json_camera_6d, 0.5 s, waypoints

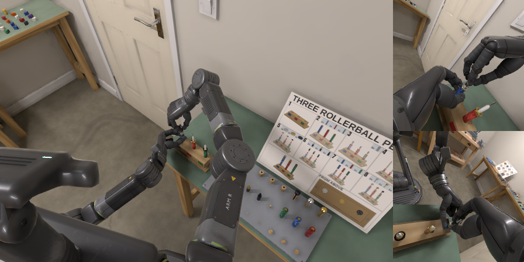R -60 -13 967, 5 61 79, -98 19 -9, 4, tips 15 34 124, 24 52 125, 6 54 125, -10 43 56, -22 42 51. L -59 20 1010, 81 -25 53, 55 64 -53, 10, tips 16 -33 124, 24 -58 125, 6 -59 125, -10 -43 56, -22 -42 51. Base. Camera 868, -5 -61 -79
{"right": {"position": [-0.060, -0.013, 0.967], "rotation": [0.207, 0.766, -0.608, -0.977, 0.191, -0.092], "gripper": 0.004, "thumb": [0.015, 0.034, 0.124], "index": [0.024, 0.052, 0.125], "middle": [0.006, 0.054, 0.125], "ring": [-0.010, 0.043, 0.056], "little": [-0.022, 0.042, 0.051]}, "left": {"position": [-0.059, 0.020, 1.010], "rotation": [0.205, -0.723, -0.659, 0.551, 0.642, -0.533], "gripper": 0.010, "thumb": [0.016, -0.033, 0.124], "index": [0.024, -0.058, 0.125], "middle": [0.006, -0.059, 0.125], "ring": [-0.010, -0.043, 0.056], "little": [-0.022, -0.042, 0.051]}, "base": [0.000, 0.000, 0.000]}

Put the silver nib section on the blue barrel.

{"right": {"position": [-0.059, -0.009, 0.977], "rotation": [-0.013, 0.794, -0.608, -0.999, 0.021, 0.048], "gripper": 0.000, "thumb": [0.016, 0.045, 0.121], "index": [0.022, 0.045, 0.124], "middle": [0.005, 0.048, 0.122], "ring": [-0.011, 0.044, 0.055], "little": [-0.022, 0.042, 0.051]}, "left": {"position": [-0.059, 0.020, 1.010], "rotation": [0.218, -0.718, -0.661, 0.542, 0.652, -0.530], "gripper": 0.000, "thumb": [0.016, -0.043, 0.121], "index": [0.023, -0.053, 0.123], "middle": [0.006, -0.054, 0.123], "ring": [-0.010, -0.043, 0.056], "little": [-0.022, -0.042, 0.051]}, "base": [0.000, 0.000, 0.000]}
